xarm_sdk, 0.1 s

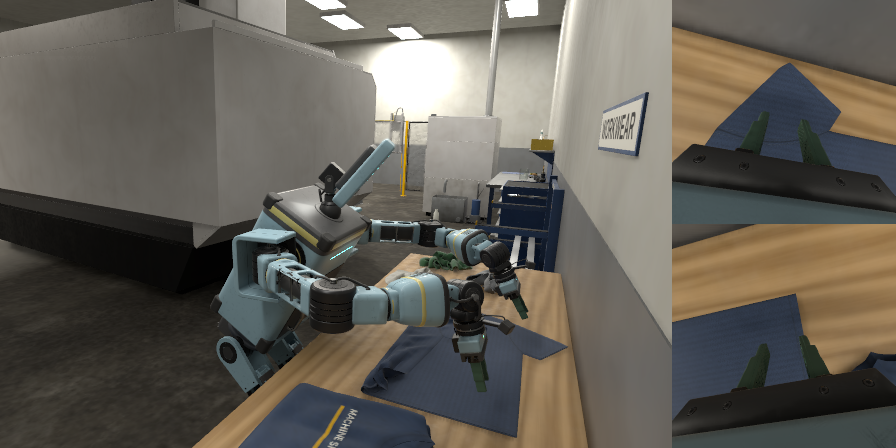R 639 -241 898, 29 0 -96, 0 -100 1, 42. L 719 246 895, 51 1 -86, 0 -100 -1, 41. Base. Camera 690 -1205 1449, -40 89 -20, 91 41 2
right.set_servo_cartesian([639.5, -241.3, 897.7, 179.7, -16.9, 0.3])
right.set_gripper_position(326)
left.set_servo_cartesian([718.5, 246.3, 894.8, -179.4, -30.6, -0.2])
left.set_gripper_position(319)
base.move(0.0, 0.0, 0.0)

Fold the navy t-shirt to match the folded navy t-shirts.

right.set_servo_cartesian([639.4, -241.4, 897.8, 179.7, -16.9, 0.3])
left.set_servo_cartesian([691.9, 245.6, 891.4, -179.8, -24.4, 0.0])
left.set_gripper_position(296)
base.move(-0.1, 0.0, 0.0)
